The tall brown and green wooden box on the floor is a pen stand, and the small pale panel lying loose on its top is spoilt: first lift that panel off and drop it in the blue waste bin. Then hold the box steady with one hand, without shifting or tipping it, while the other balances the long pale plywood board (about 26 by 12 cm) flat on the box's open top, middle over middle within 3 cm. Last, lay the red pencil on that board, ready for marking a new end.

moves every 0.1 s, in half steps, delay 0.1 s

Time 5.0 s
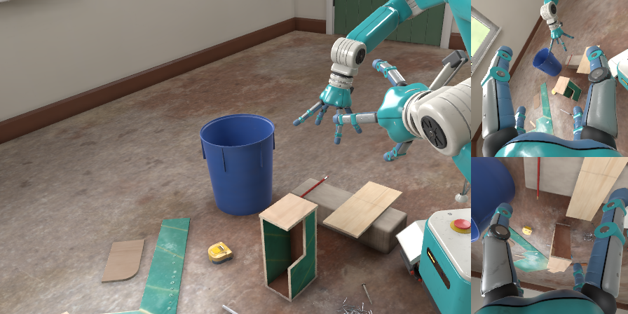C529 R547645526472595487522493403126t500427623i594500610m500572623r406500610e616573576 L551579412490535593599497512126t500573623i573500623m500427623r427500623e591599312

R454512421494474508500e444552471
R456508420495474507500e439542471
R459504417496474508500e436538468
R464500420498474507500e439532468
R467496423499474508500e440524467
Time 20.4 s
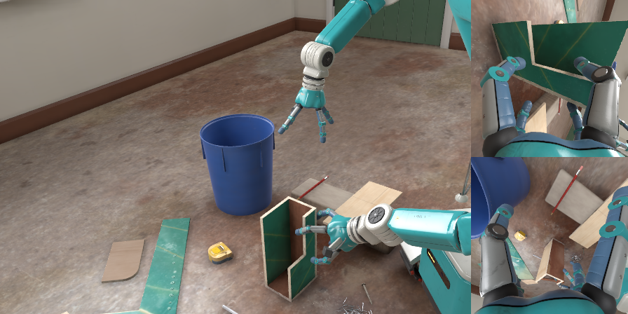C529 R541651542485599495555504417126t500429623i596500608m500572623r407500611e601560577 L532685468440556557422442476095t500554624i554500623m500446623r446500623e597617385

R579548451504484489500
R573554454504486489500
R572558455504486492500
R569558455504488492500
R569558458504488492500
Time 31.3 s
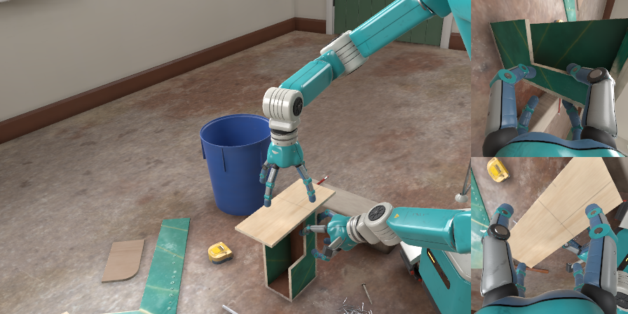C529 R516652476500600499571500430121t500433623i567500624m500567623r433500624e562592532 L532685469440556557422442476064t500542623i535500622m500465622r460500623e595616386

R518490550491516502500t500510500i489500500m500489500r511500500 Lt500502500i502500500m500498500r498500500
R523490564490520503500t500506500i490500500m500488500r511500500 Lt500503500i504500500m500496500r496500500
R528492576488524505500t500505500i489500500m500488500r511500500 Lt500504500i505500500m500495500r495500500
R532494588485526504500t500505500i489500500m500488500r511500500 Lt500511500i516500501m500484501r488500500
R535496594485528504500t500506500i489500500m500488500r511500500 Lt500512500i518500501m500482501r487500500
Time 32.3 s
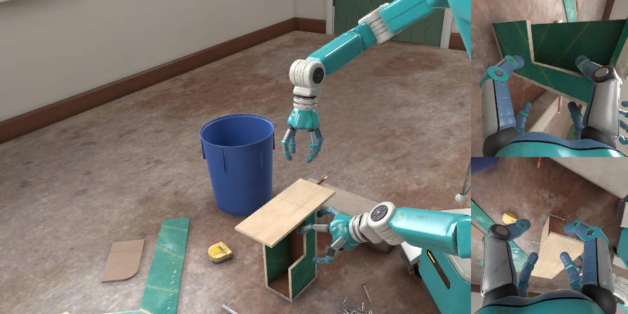C529 R531653520487597480537486408060t500458624i533500624m500531623r467500624e597582568 L534683467440556557422442476099t500557624i556500623m500444623r444500623e596618380

R536524595490524503500t500512500m500495500r506500500 L529472473m500499500
R535534591488524505500t500513500r504500500 L534466466
R534548587488522505500t500505498i491500497m500491497r509500497 L535460458
R529560578490520503500t500514494i478500490m500478490r523500490 L537458451
R524572563493518504500t500503500i501500500m500501500r499500500 L532456442
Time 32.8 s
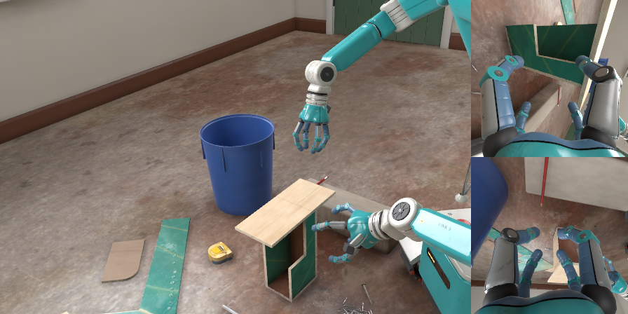C529 R540664543479594474518478404031t500474621i518500621m500519620r481500620e612578574 L543674457440556557422442476100t500557624i556500623m500443623r444500623e599621362

R520580549493518504500m500507503r493500503 L527456436
R514576532494514502500 L518460435
R509570524496510501500 L514464439
R506554513497508503500 L507470447
R505542509498506501500 L505476454
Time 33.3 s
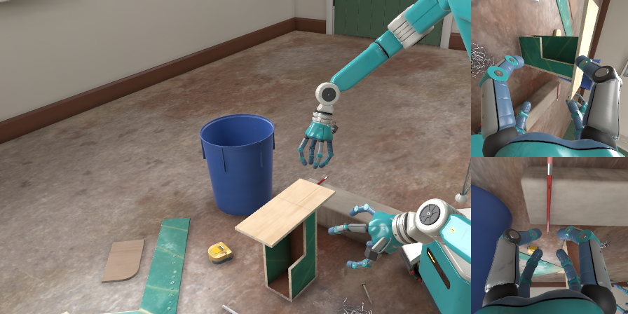C529 R543684552474592471507472404037t500475623i525500623m500525623r475500623e615590567 L548665440440556557422442476100t500557624i556500623m500443623r444500623e601619342

R502520506 L505480462
R501504502 L504484471
L501488483
hold
R500498500
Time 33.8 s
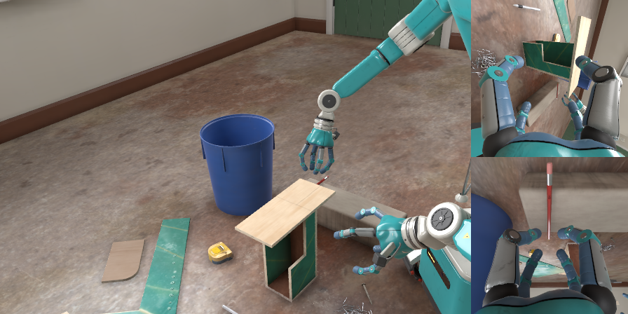C529 R543687553473592472506472404037t500474623i526500623m500525623r475500623e615592566 L548662434440556557423441476100t500557624i556500623m500443623r444500623e602617335

L500498500
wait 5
R495514494 L501498502
R491530489
R490542488500502500500
R489542491 L502498499
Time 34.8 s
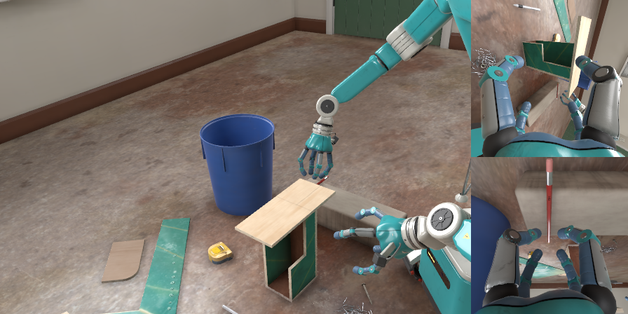C529 R542693552473592472505472404037t500474623i526500623m500525623r475500623e612597562 L549662434440556557423441476100t500557624i556500623m500443623r444500623e602617335

R492538494
R496532495
R497524497
R499518498
R500512497t500498501
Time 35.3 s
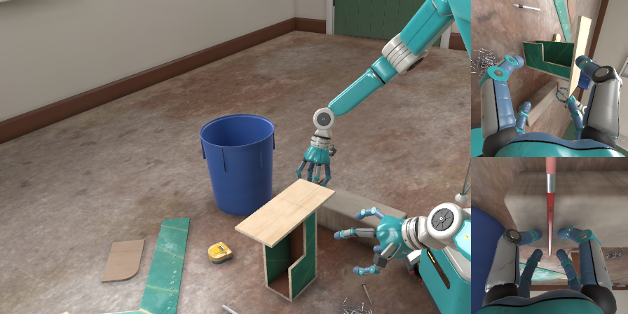C529 R540700551473592472505473404035t500477622i524500622m500525623r475500623e608602556 L549662434440556557423441476100t500557624i556500623m500443623r444500623e602617335

hold
Rt500495502i503500502
Rt500494503
Rt500499502i499500502m500496500r505500500
Rt500508502i491500501m500488500r512500500
Rt500509502i490500501m500488500r513500500
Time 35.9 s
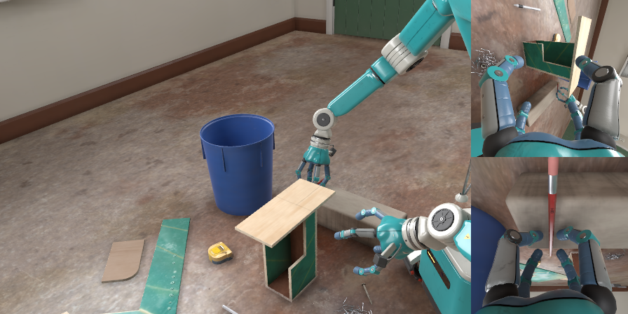C529 R540700551473592473505473404031t500479622i522500622m500524623r477500624e608602556 L549662434440556557423441476100t500557624i556500623m500443623r444500623e602617335

Rt500510501i490500501m500487500r512500500
Rt500504498i492500497m500489495r512500495
Rt500516489i475500483m500472481r529500480
Rt500525480i464500468m500464466r537500465
R502500499t500521485i467500473m500471475r532500472
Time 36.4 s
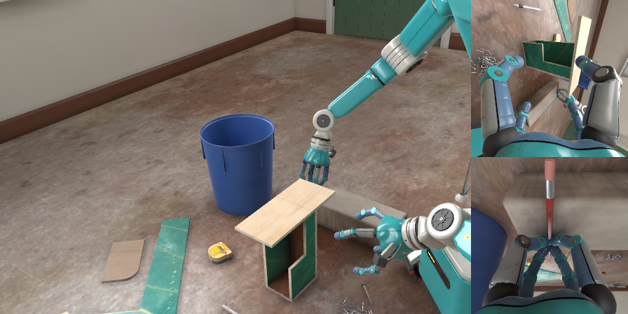C529 R540701551473592472505473404000t500493620i510500621m500504618r493500621e607603555 L549662434440556557423441476100t500557624i556500623m500443623r444500623e602617335

Rt500522484i467500471r531500472
R502498499t500522483i467500469m500473476r532500471
Rt500523482i466500468m500472474r533500470 L500498500
hold
Rt500522482i467500469m500473475r532500471
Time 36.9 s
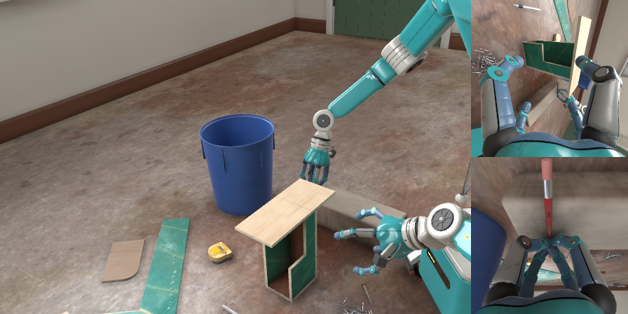C529 R540701550473592472505472404000t500493621i509500622m500503618r494500620e608603555 L549662434440556557423441476100t500557624i556500623m500443623r444500623e602617335

Rt500521484i468500471m500474477r531500473
Ri468500472m500475478r530500474
Rt500520485i469500473m500475479r529500475
Ri469500474m500476480
Ri470500474r528500476
Rt500519486i470500475r528500477
Rm500477481
hold
R500496500t500518487i471500476r527500478
R500486500m500478482
R500470500t500516489i474500480m500480485r525500481
R500454500t500512493i479500486m500486490r519500487
R499440498
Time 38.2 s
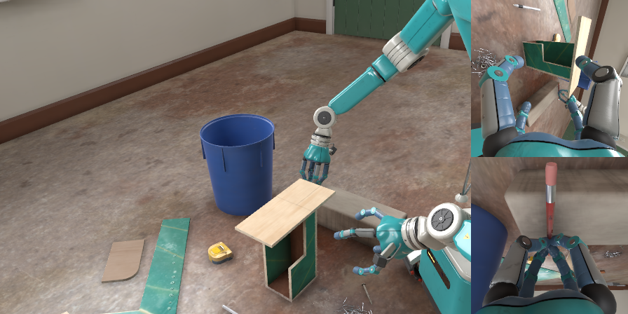C529 R540696550473592472505473404000t500493621i509500622m500503619r493500621e610600559 L549662434440556557423441476100t500557624i556500623m500443623r444500623e602617335

R498426494i480500486
R495414488t500511493m500486491r519500488
R493404482i481500487m500487491r518500488
R492398478t500510494i482500488m500488492r517500489
R491398471
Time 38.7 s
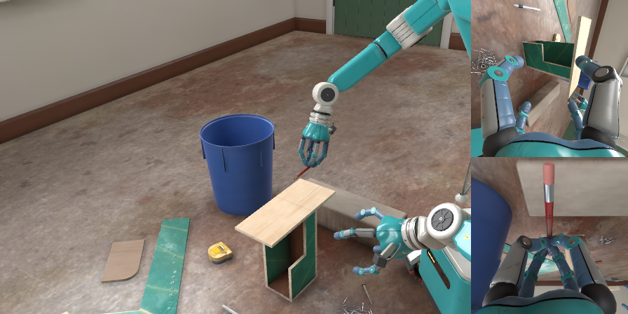C529 R539673546473592472505473404000t500493621i509500622m500503619r493500621e614585570 L549662434440556557423441476100t500557624i556500623m500443623r444500623e602617335

R486404462t500512492i480500486m500486490r519500486
R480416446t500510494i482500488m500488492r517500489
R476430428t500508495i485500490m500490494r515500491
R469452414498500501500m500491494
R467472405t500506497i489500494m500494497r511500494
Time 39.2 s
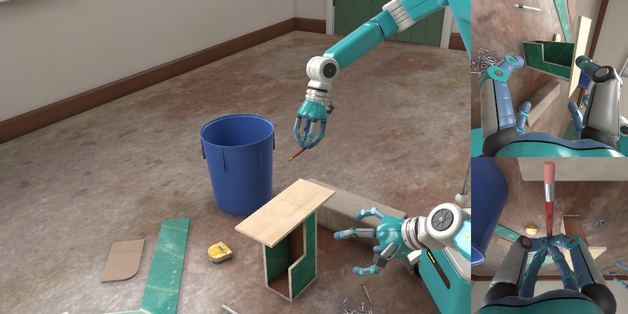C529 R533653530473592472505473404000t500493621i509500622m500503619r493500622e610579573 L549662434440556557423441476100t500557624i556500623m500443623r444500623e602617335

R467488399t500504498i491500495m500497498r509500495
R466494398
R466496398500498500500m500496498r509500495
R466496401i491500495
R466498401
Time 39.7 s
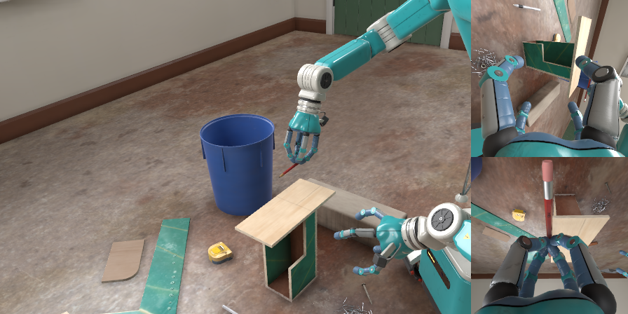C529 R524652503473592472506472404000t500492621i509500622m500504619r492500622e596592561 L549662434440556557423441476100t500557624i556500623m500443623r444500623e602617335

R467498402t500504498i492500496m500496499r508500496
R472498408498498501500m500497499
R474502417
R478510430
R482518445t500503498i493500496r508500496
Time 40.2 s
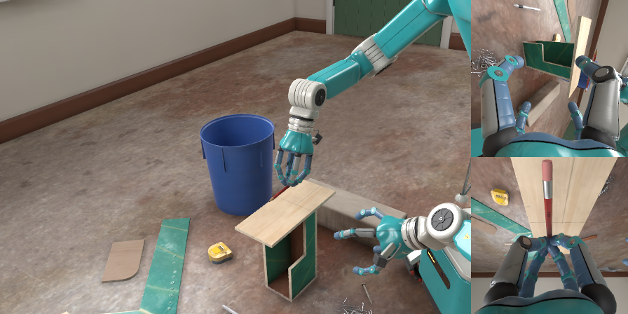C529 R516654480473592471507472404000t500492622i510500622m500504620r492500622e583601545 L549662434440556557423441476100t500557624i556500623m500443623r444500623e602617335

R488520461m500498499r507500496
R492518472
R496508485t500503499i493500497
R499500496
hold
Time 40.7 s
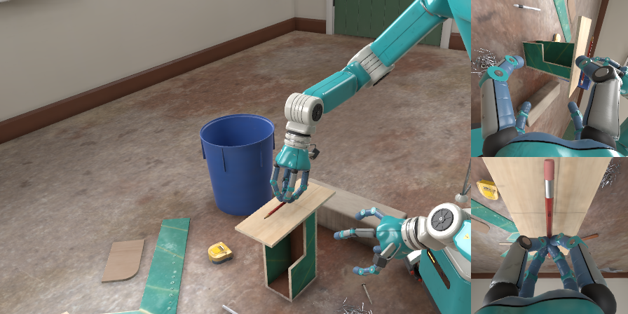C529 R514658474473592471506472404000t500492622i510500623m500504620r492500622e580604539 L549662434440556557423441476100t500557624i556500623m500443623r444500623e602617335

hold
R500506500i494500497m500499500r506500497
R500516500t500502499i495500497
R502520499r505500497
R503516500m500499500r505500498
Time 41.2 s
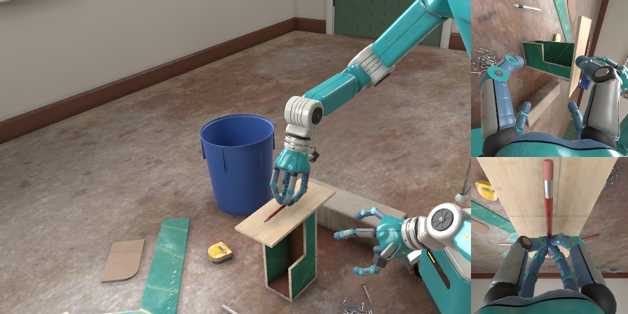C529 R514661474473592471506472404000t500492622i510500623m500505621r492500623e581605538 L549662434440556557423441476100t500557624i556500623m500443623r444500623e602617335

R500512500t500501499i496500498m500501500
R500508500r505500498
R500504500
Rt500502499i495500497m500499499
Rt500504498i492500496m500495498r508500495
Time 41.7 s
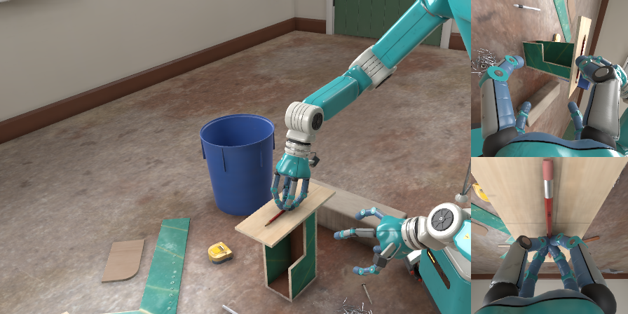C529 R514663474473592471506472404001t500492622i509500622m500506621r492500623e581605538 L549662434440556557423441476100t500557624i556500623m500443623r444500623e602617335

Rt500506498i490500495m500493497r511500494
Rt500506497i489500494m500492496r511500493
R501498502t500498499i498500497m500502499r502500497
R500496500t500482502i515500501m500519503r484500501
R500494500t500474502i526500501m500530503r473500501
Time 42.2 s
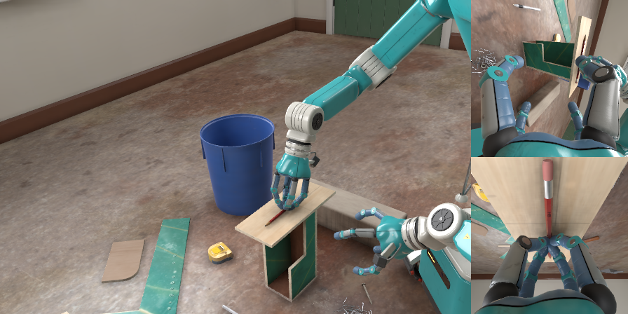C529 R514663474473592471506472404008t500488622i511500621m500509621r490500622e581605538 L549662434440556557423441476100t500557624i556500623m500443623r444500623e602617335

R500492500t500474502i527500502m500528503r474500502
Rt500478500
R503498503502500499500t500482500i513500500m500508500r492500500
R503498503t500485500i510500500
R503498503t500489501i508500501
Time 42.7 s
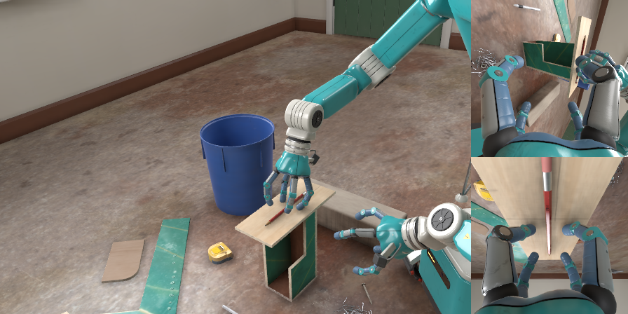C529 R514661473473592471507472404061t500461622i537500623m500536624r464500624e581605538 L549662434440556557423441476100t500557624i556500623m500443623r444500623e602617335

R503488503t500494501i502500500m500498499r501500499
R503476503t500507500i488500498m500489497r511500497
R503458503t500521497i473500492m500476492r524500492
R505444506t500531491i462500483m500465483r535500483
R513432515t500497502i509500503m500511503r489500503
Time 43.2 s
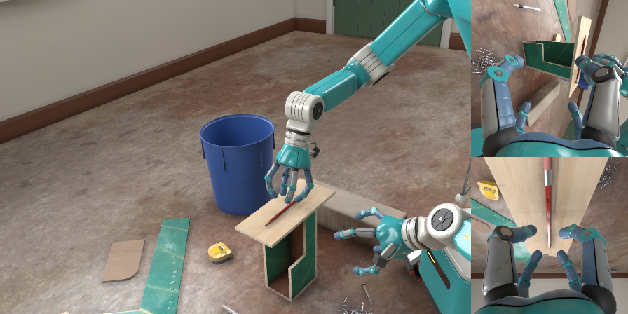C529 R515654474473592471506472404024t500477619i516500616m500514616r486500616e580603541 L549662434440556557423441476100t500557624i556500623m500443623r444500623e602617335

R519426523i521500507
R525424526
R523424525t500494501
R521434522
R515450518e505486519
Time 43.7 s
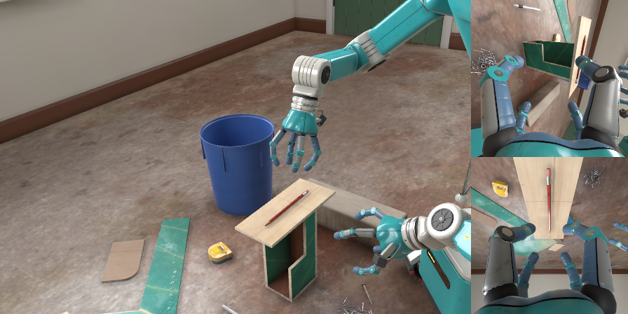C529 R521635480473592471507472404059t500463624i536500623m500536623r464500623e581596550 L549662434440556557423441476100t500557624i556500623m500443623r444500623e602617335

R508470509
hold
hold
hold
hold
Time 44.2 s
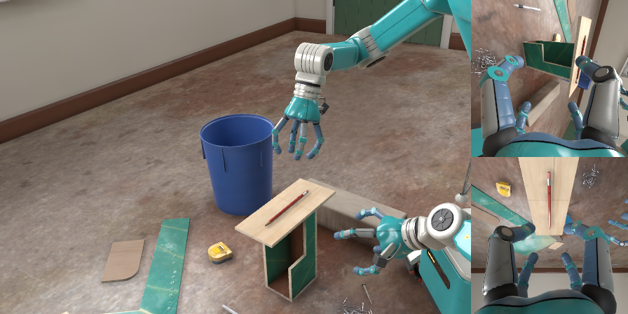C529 R522632482473592471507472404060t500463623i536500623m500536623r464500623e582595551 L549662434440556557423441476100t500557624i556500623m500443623r444500623e602617335

hold
hold
hold
hold
hold
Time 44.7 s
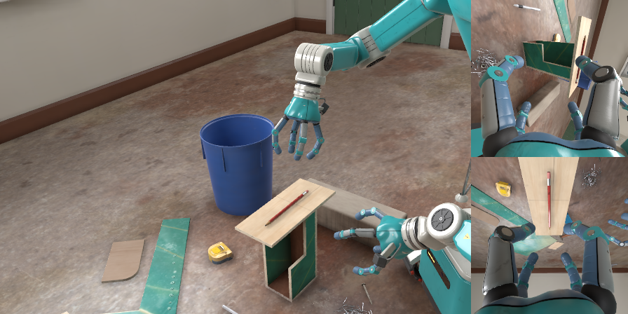C529 R521632482473592471507472404060t500463623i536500623m500536623r464500623e582595551 L549662434440556557423441476100t500557624i556500623m500443623r444500623e602617335

done
